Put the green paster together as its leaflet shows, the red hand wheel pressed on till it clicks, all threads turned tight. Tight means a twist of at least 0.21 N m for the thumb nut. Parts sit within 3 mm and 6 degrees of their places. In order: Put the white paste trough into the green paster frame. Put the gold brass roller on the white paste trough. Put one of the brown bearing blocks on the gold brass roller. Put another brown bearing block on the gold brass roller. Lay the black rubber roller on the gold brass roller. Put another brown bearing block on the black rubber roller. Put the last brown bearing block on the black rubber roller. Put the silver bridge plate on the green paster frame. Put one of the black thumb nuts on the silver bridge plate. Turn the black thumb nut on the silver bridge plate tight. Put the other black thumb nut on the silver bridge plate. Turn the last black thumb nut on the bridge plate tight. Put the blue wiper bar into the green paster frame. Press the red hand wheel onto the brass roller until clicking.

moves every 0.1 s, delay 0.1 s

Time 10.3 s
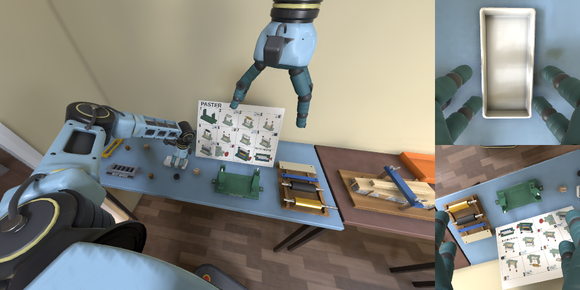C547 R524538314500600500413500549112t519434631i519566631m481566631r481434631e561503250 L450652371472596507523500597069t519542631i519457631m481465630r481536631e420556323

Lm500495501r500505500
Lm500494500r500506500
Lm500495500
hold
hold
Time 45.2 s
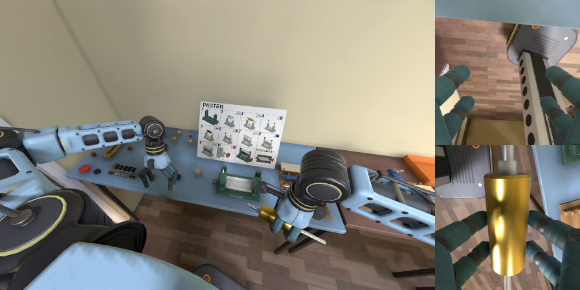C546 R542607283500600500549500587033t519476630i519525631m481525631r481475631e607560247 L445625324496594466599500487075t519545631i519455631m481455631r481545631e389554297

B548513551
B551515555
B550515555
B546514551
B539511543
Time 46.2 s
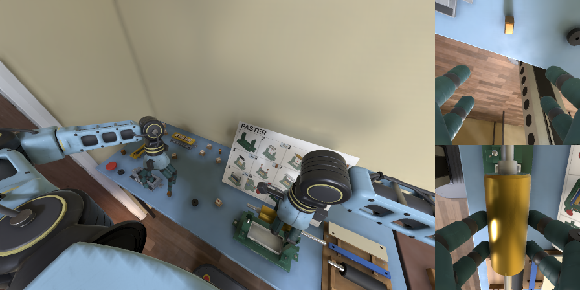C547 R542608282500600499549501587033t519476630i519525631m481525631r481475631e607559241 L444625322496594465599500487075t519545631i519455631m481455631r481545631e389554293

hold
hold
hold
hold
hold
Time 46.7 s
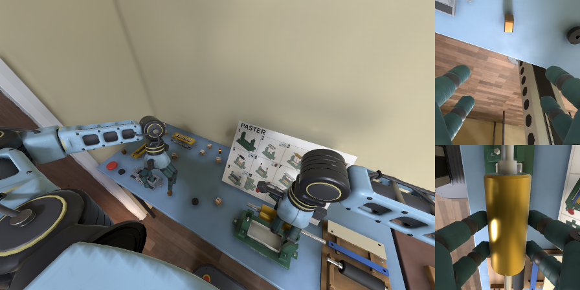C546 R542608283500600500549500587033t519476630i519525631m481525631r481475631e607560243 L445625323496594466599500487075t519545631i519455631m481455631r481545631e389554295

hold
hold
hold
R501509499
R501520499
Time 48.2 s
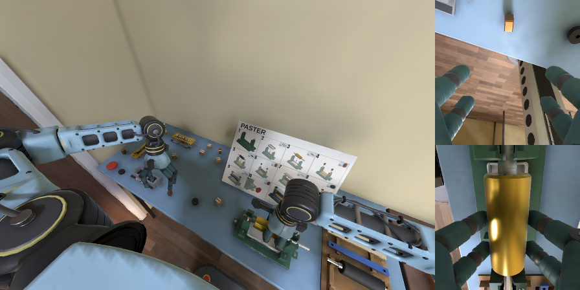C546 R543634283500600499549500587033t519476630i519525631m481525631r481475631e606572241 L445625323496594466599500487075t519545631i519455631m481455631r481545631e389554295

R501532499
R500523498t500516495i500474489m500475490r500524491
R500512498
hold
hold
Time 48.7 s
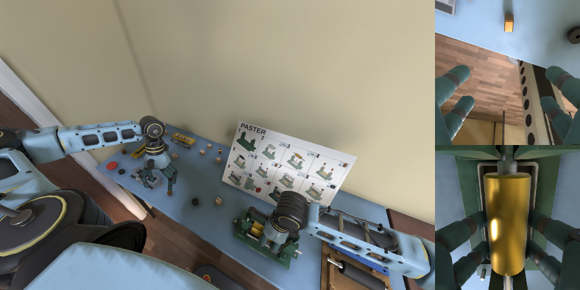C546 R543646283500600500549500587033t519475630i519525631m481525631r481475631e605576240 L445625323496594466599500487075t519545631i519455631m481455631r481545631e389554295

hold
hold
R501500498t500513497i500480493m500481494r500519494 L500510498505500500500t500494501i500505500m500505500r500495500
Rt500504499i500493498m500493498r500506498 L501521498512500499500
Rt500499500i500501500m500501500r500499500 L501537497520500498500t500494500m500505500r500495500
R500498499t500497500i500503500m500503500r500497500 L501547496525500497500t500495500i500505500m500505500r500495500
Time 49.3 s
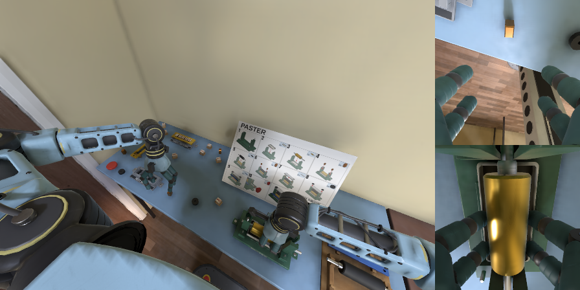C546 R543647283500600500549500587035t519475631i519526631m481526631r481474631e605576240 L445629323496596472599500487066t519541631i519458631m481459631r481541631e389554294

R500488499t500495500i500505500m500505500r500495500 L501545496525501497500t500500499i500501500m500501500r500499500
R500475499t500488500i500511500m500512500r500488500 L502535496520501497500t500496500i500508500m500508500r500492500
R500457499t500490500m500510500r500490500 L502521497513501498500t500499500i500503500m500502500r500498500
R501442499t500494500i500507500m500507500r500493500 Lt500494499i500508499m500508499r500492499
R504431498m500502500r500498500e508469502 L501503499503500499500t500500501i500499500m500499500r500501500
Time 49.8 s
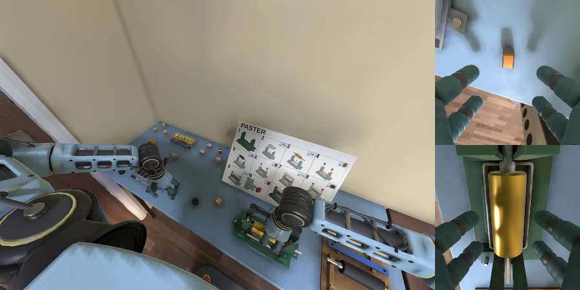C546 R543638284500600500549500587056t519463631i519536631m481536631r481464631e606574241 L445644323499600498599501487056t519536631i519464631m481464631r481536631e386554290

R510429496i500501500e510467498 Lt500501500i500499500
R528438488e520469479
R548452480e528475457
R566466473e532479437
R575477469e529483425
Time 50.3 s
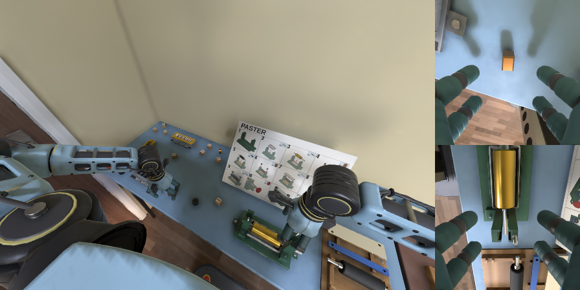C546 R553614280500600501549500587058t519463631i519537631m481537631r481463631e612563235 L445645323500600500599500487057t519537631i519464631m481464631r481536631e387554290

R579487468e523486418
R580496467
R579506466
R578515465
R575523466
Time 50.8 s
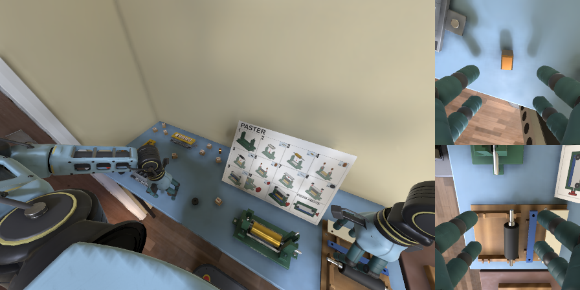C546 R580610269499600501549500587058t519463631i519537631m481537631r481463631e620557204 L445644323500600500599500487057t519537631i519464631m481464631r481536631e386554290

R569527468
R556525473
R542519479
R526511487 L499500499
hold
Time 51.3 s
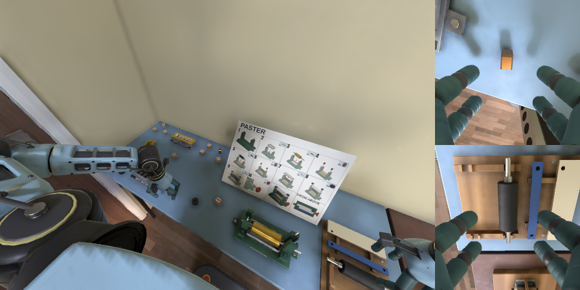C546 R606620257499600500549500587058t519463631i519537631m481537631r481463631e617556183 L445644324500600500599500487057t519537631i519464631m481464631r481536631e386554290

R505502497
hold
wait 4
R499500500 L499500500
hold
hold
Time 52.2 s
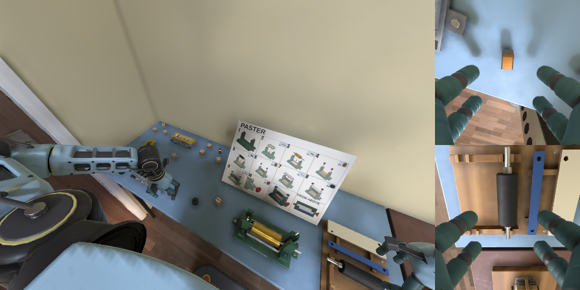C546 R608620256500600500549500587058t519463631i519537631m481537631r481463631e616555181 L445644323500600500599500487057t519537631i519464631m481464631r481536631e386554290

L500499500
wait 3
L499505500500502500500t500488500i500512500m500512500r500488500
L499511500500505500500
L499517500500505500500t500488500i500512500m500512500r500488500
L499518499501504500500t500488500i500512500m500513500r500487500
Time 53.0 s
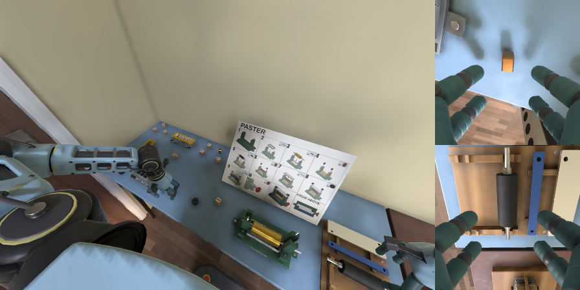C546 R608621256500600500549500587058t519463631i519537631m481537631r481463631e616555181 L445645324500600500599500485041t519528631i519471631m481471631r481529631e386554291

L499515499t500488500i500512500m500513500r500487500
L500510499t500489500i500512500m500512500r500488500
L499506499t500496499i500507498m500507498r500494498
Lt500496500i500505500m500504500r500496500
Lt500496498i500507497m500506497r500494497
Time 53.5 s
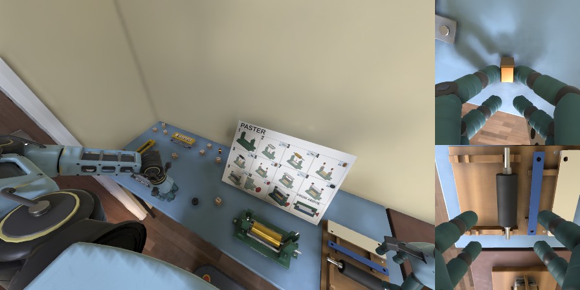C546 R608621256500600500549500587058t519463631i519537631m481537631r481463631e616555181 L445651324500600500598500481012t519514631i519486631m481486631r481514631e388555293

Lt500491497i500513495m500512495r500487495
Lt500487494i500519490m500517491r500483491
Li500518491m500513493r500487493
L501492499i500519491m500512494r500488494
L503479499499501500500
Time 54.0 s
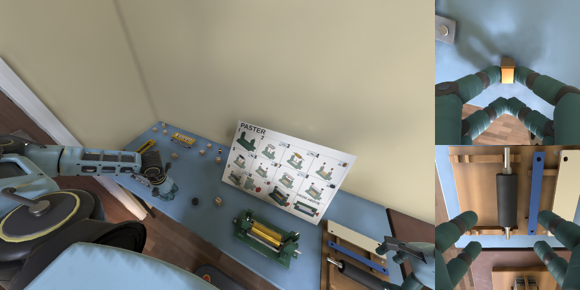C546 R608621256500600500549500587058t519463631i519537631m481537631r481463631e616555181 L445651324500600501598500481009t519512630i519488630m481494628r481506628e388555293

L514466499499502500500
L530459498499504500500
L549458497500505500500
L565461496500507500500
L576464495500508500500e539507556
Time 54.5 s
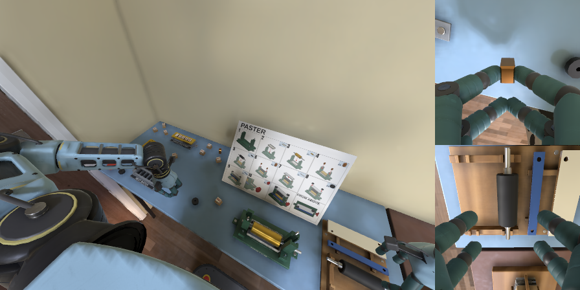C546 R608621256500600500549500587058t519463631i519537631m481537631r481463631e617555181 L453640324500600500598500478009t519512630i519488630m481494628r481506628e389555295

L581466494500509500500e551505561
L582466494500509499500e563499560
L582467494500509499500
L582467493500509499500
L583467493500509499500
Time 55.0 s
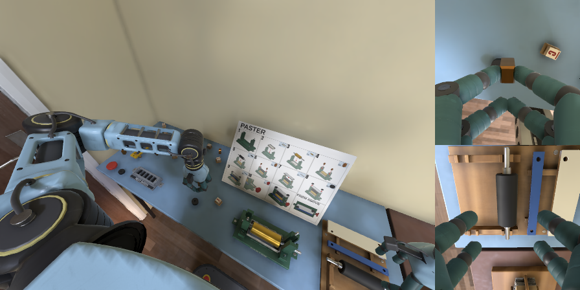C546 R608621256500600500549500587058t519463631i519537631m481537631r481463631e616555181 L484626321500600500594500467009t519512630i519488630m481494628r481506628e409557317

L583467491500509499500
L583468487500508499500
L581471478500508499500
Re500501501 L578475467500507499500e583490505
L572480454500506499500e581491497
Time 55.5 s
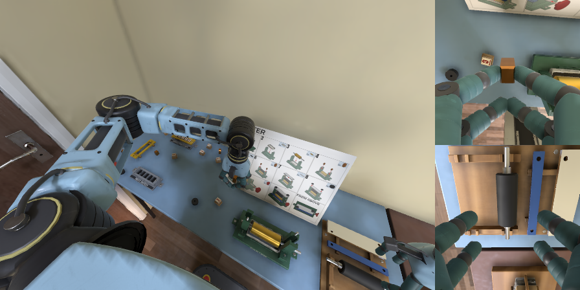C546 R608621256500600500549500587058t519463631i519537631m481537631r481463631e616555181 L516614317499600500590501456009t519512630i519488630m481494628r481506628e441554329

L565486443e577494490
L556492433e572497484
L549497427500501498500e569500478
L543501425500501498500e565500473
L538504426
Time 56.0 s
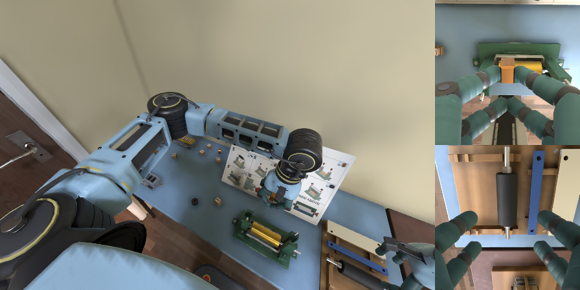C546 R608621256500600500549500587058t519463631i519537631m481537631r481463631e616555181 L540609298499600500587501451009t519512630i519488630m481494628r481506628e472551325

L530509438
L520517457
L510519476
L504515490
hold
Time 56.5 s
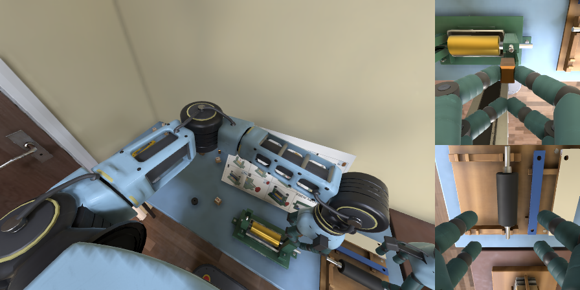C546 R607621256500600500549500587058t519463631i519537631m481537631r481463631e615555181 L553612273499600500587501451009t519512630i519488630m481494628r481506628e490553316

hold
hold
hold
hold
L498499500
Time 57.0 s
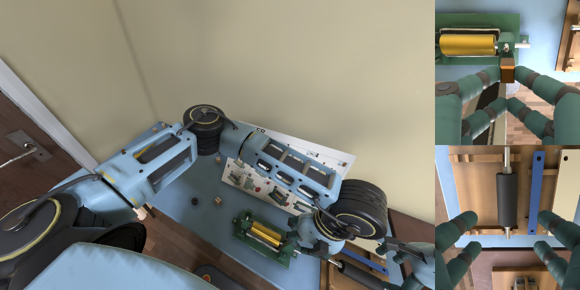C546 R608621256500600500549500587058t519463631i519537631m481537631r481463631e616555181 L554614272500600499587500451009t519512630i519488630m481494628r481506628e490554315

L498503500
L498510500
L498516500500499500500
L498517500
L498517500
L498516500
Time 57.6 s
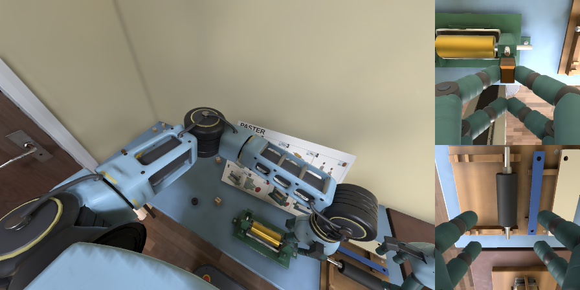C546 R608621256500600500549500587058t519463631i519537631m481537631r481463631e616555181 L554619272500600499587500451009t519512630i519488630m481494628r481506628e490556315

L498515500
L498514500
L498512500
hold
hold
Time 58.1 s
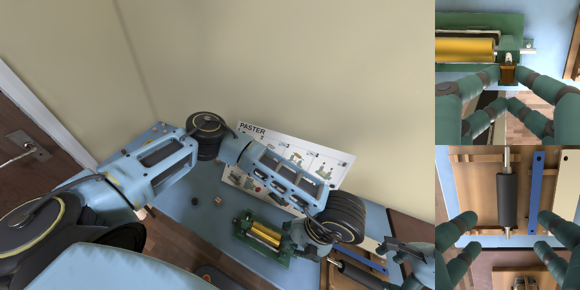C546 R608621256500600500549500587058t519463631i519537631m481537631r481463631e616555181 L553625272500600499587500452009t519512630i519488630m481494628r481506628e490558315

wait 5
L498499500
hold
hold
L498499500t500494498i500509497m500506498r500494498
Lt500499500i500499500m500499500r500499500
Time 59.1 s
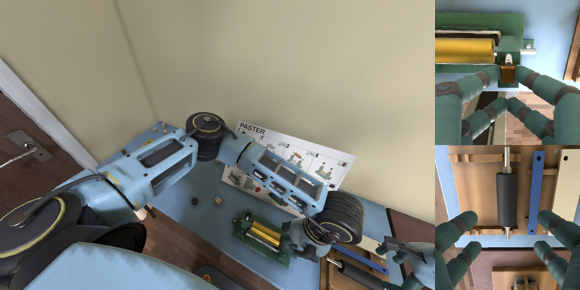C546 R607621256500600500549500587058t519463631i519537631m481537631r481463631e615555181 L553625272500600499587500451009t519512630i519488630m481494628r481506628e490559315

L498498500t500502500i500498500m500498500r500502500
L498496500t500504500i500496500m500496500r500504500
L498485501t500511500i500490500m500488501r500513501
L495474504500501500500t500525499i500478500m500475502r500526502
L484466517500505500500t500519500i500481500m500476502r500524502
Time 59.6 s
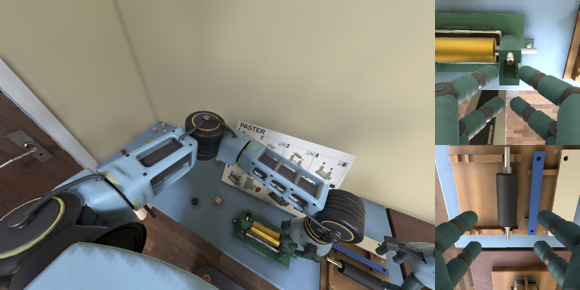C546 R607621256500600500549500587058t519463631i519537631m481537631r481463631e616555181 L553623273500600499587500451024t519521631i519481631m481486629r481513629e490558315

L470466534499509499500m500482501r500518501
L458472549498512499500
L448480558497512499500m500495500r500505500
L442487561498507500500
L438492559500499501500i500499500
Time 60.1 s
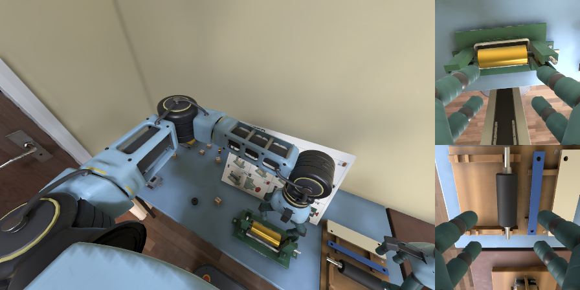C546 R607621256500600500549500587058t519463631i519537631m481537631r481463631e616555181 L543612286502600498582497442056t519536631i519465631m481465631r481535631e475553324

L434497555503487502500
R499499499 L431501550505475503500
L428506546507464503500
L425509543508457503500
L424510542509452502500
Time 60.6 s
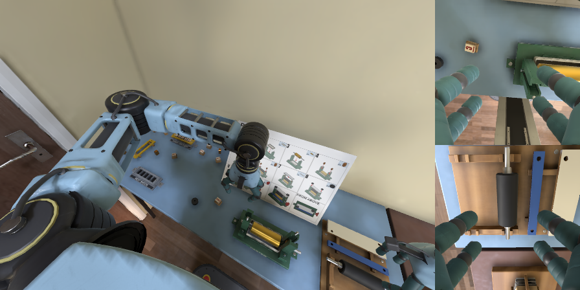C546 R608621256499600500549500587058t519463631i519537631m481537631r481463631e616555181 L515612310500600502593500464057t519536631i519464631m481464631r481536631e444552330

L423510541510450501500
L423511540511449499500
L423511539511449498500
L424511539512450497500
L424511540512450496500
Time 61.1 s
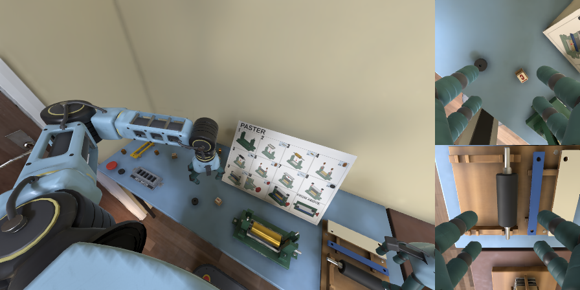C546 R608620256500600500549500587058t519463631i519537631m481537631r481463631e616555181 L486616327497599514595499531057t519536631i519464631m481464631r481536631e414553321

L424511540513450495500
L423511540513450493500
L423511540514450492500
L423511540514451491500
L423511539515452490500
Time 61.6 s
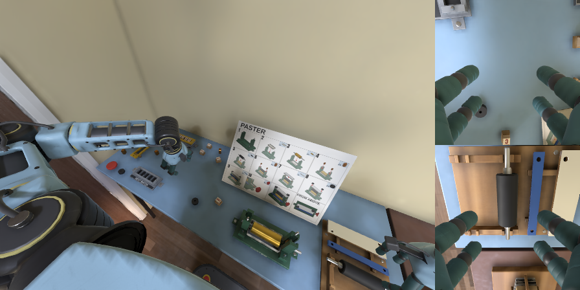C546 R608620256500600500549500587058t519463631i519537631m481537631r481463631e616555181 L457620344493596526554482582057t519536631i519464631m481464631r481536631e393554302

Re500499501 L422511540515452488500e479500459
L422511540516452487500
L423511540516453485500
L423511539516453484500
L423511539517454483500e495503482
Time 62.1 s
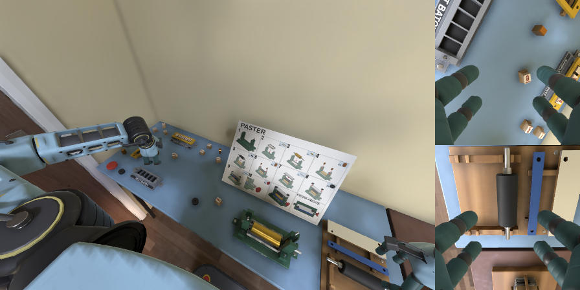C546 R608621256500600500549500587058t519463631i519537631m481537631r481463631e616555181 L428624361489592538489460591057t519537631i519464631m481464631r481536631e384554286

L423511539517454482500e497505489
L423511539518455481500e499507495
L424511539518456479500
L423510540518457478500
L424510540519457477500
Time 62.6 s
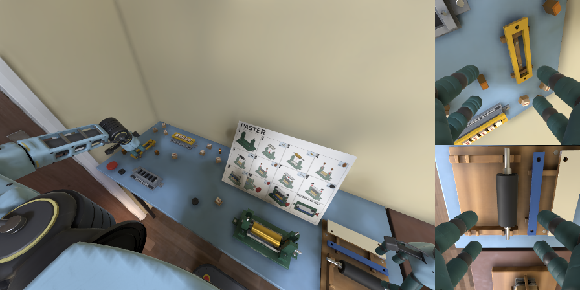C546 R608621256500600500549500587058t519463631i519537631m481537631r481463631e617555181 L398629378485586550430456556057t519537631i519464631m481464631r481536631e383556282

L425511539519459477500
L432515534517463479500
L442520529515469482500
L459524520511479488500
L475525512507487493500
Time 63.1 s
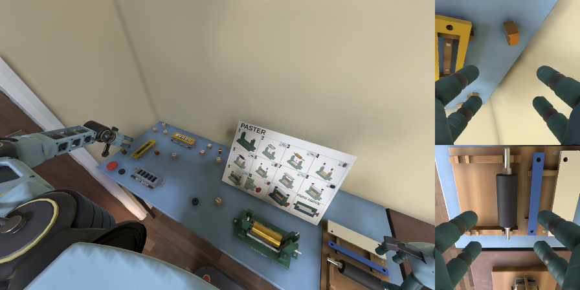C546 R608621256500600500549500587058t519463631i519537631m481537631r481463631e617555181 L372636392483579559403476505057t519537631i519464631m481464631r481536631e387557291

L487519505
hold
hold
L499500499
hold
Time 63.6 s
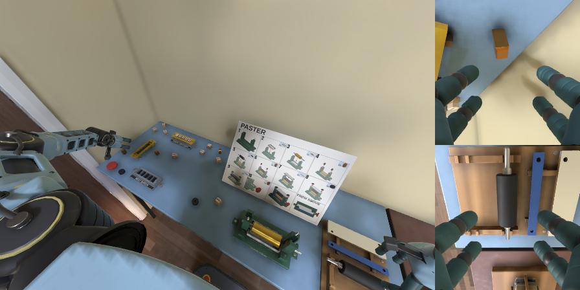C546 R608621256500600500549500587058t519463631i519537631m481537631r481463631e617555181 L368642395482577561402480496057t519537631i519464631m481464631r481536631e391558298

hold
hold
hold
L502499498
hold
hold
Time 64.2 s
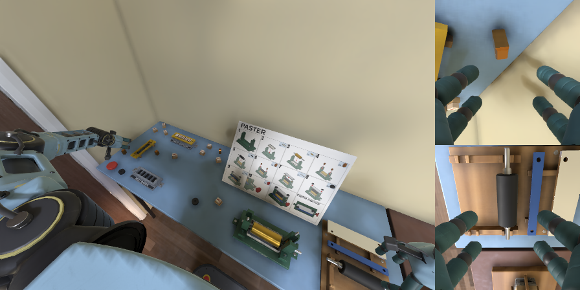C546 R608621256500600500549500587058t519463631i519537631m481537631r481463631e617555181 L368642395481577561402479496057t519537631i519464631m481464631r481536631e391558299

hold
hold
L501504498500504500500t500494500i500506500m500506500r500494500
L501509498501507500500t500488500i500512500m500512500r500488500
L501514498501507501500t500488500i500512500m500512500r500488500
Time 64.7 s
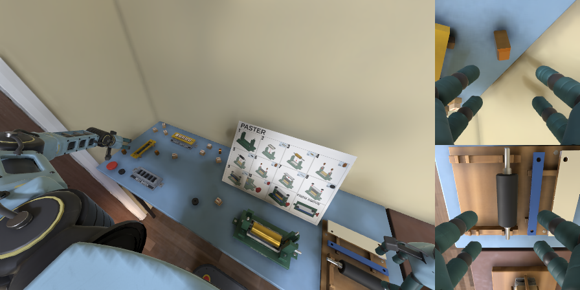C546 R608621256500600500549500587058t519463631i519537631m481537631r481463631e617555181 L368643395483577561402480498052t519534631i519466631m481466631r481534631e391558298

L500516499501505501500t500488500i500512500m500512500r500488500
L500514499t500488500i500512500m500512500r500488500
L500510499t500488500i500512500m500512500r500488500
L500505499t500497500i500503500m500503500r500497500
Lt500496499i500508498m500507498r500493498
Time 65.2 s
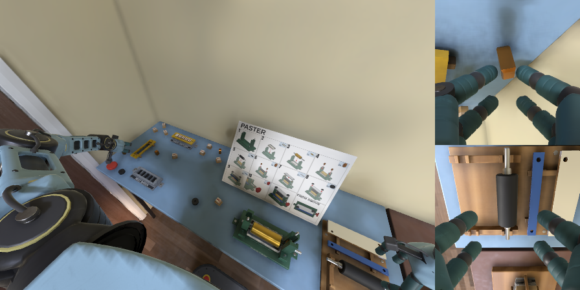C546 R608621256500600500549500587058t519463631i519537631m481537631r481463631e617555181 L369648394485577562402479503018t519516631i519482631m481482631r481518631e394559302

Lt500491497i500514495m500514495r500486495
Lt500486494i500520491m500520491r500480491
Lt500488495i500518492m500516493r500484493
Lt500488495i500519491
L501492498500501500500t500489496
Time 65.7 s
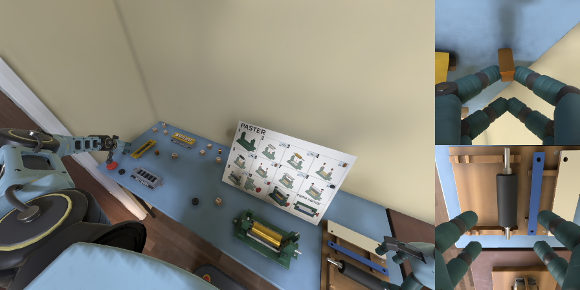C546 R608621256500600500549500587058t519463631i519537631m481537631r481463631e617555181 L369649395485577562402479503009t519512630i519487630m481494627r481506627e394559302

L503479496499502500500
L512469490496506504500
L526464481491512510500
L542463472487520517500
L555466464483528522500
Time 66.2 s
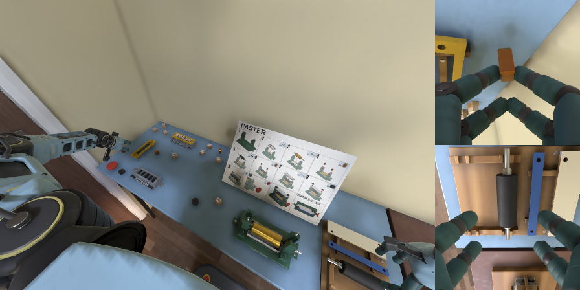C546 R608621256500600500549500587058t519463631i519537631m481537631r481463631e617555181 L374641391486580558404474513009t519512630i519487630m481494627r481506627e389557295

L564469459481534525500
L569472456478538525500
L571474454477540524500
L572475453476541522500
L572477452475542519500
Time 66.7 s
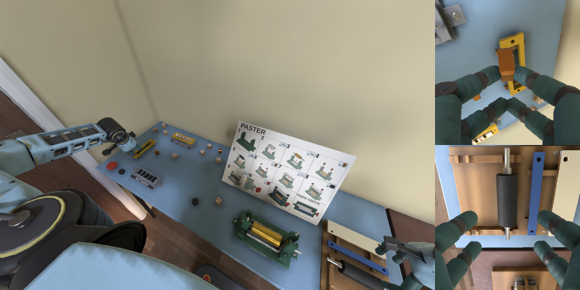C546 R608621256500600500549500587058t519463631i519537631m481537631r481463631e617555181 L399630374482588543434457561009t519512630i519487630m481494627r481506627e384554284

L573477452474543517500
L573478452474543516500
L573478452473544514500
L573478452473545512500
L573478452473545510500
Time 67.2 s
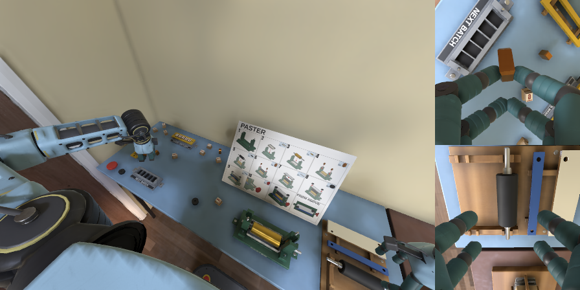C546 R608621256500600500549500587058t519463631i519537631m481537631r481463631e617555181 L427621355479595524490474596009t519512630i519487630m481494627r481506627e385553288

L573479451472545507500
L573479451472545505500
Re500501500 L573478451472546503500e539500551
L573478451472546501500e546497552
L572477451472546500500e553495552
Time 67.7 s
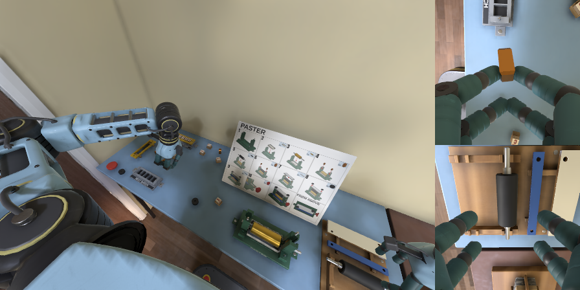C546 R608621256500600500549500587058t519463631i519537631m481537631r481463631e616555181 L452613338478597504544506590009t518512630i519487630m481494627r481506627e395554304

L572478451472545498500e558495549
Re500500501 L572478451472545495500e563495543
L572478451472545493500e567496537
L573480451471544490500e571501532
L574484450470544489500e575505526
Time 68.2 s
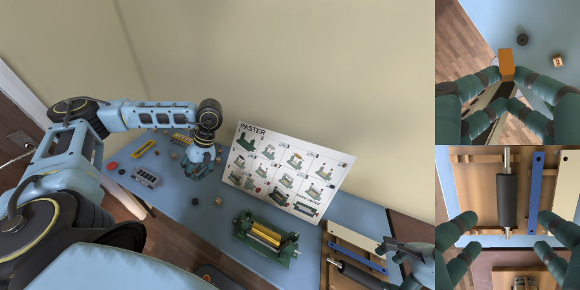C546 R608621256500600500549500587058t519463631i519537631m481537631r481463631e616556181 L483604317476595482589530534009t518512630i519487630m481494627r481506627e418552322

L574493450468542487500e577510519
Re500499501 L574503450467541487500e581519512
L571512453467538486500
L565518457469533486500
L551524465475525488500
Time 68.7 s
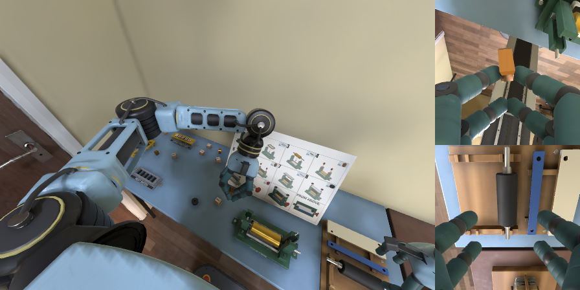C546 R608621256500600500549500587058t519463631i519537631m481537631r481463631e616556181 L512603299472586457594516470009t518512630i519487630m481494627r481506627e448556330

L534527476483517491500
L518524485490509494500
L507516492
hold
hold
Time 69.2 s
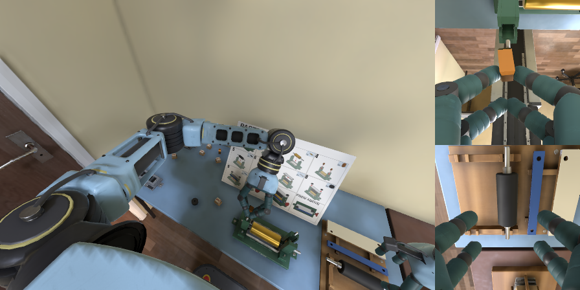C546 R608621256500600500549500587058t519463631i519537631m481537631r481463631e616555181 L523611291469579447587501451009t518512630i519487630m481494627r481506627e463566327

hold
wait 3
L498500500
L497500500
hold
hold
